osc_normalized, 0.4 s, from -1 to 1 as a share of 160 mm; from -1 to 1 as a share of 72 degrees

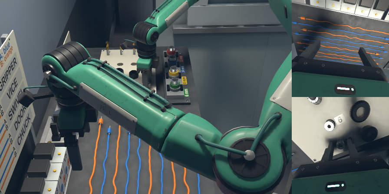R 481 -283 896, 0 0 -100, -25 -97 0, 38. L 619 296 1117, 0 0 -100, 0 -100 0, 110. Base. Camera 456 890 1676, 2 -81 -59, -100 -1 -2

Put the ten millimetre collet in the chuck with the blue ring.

[-0.002, -0.001, -0.001, 0.000, 0.000, 0.000, 0.89, 0.000, 0.000, 0.000, 0.000, 0.000, 0.000, -1.00, 0.000, 0.000, 0.000]
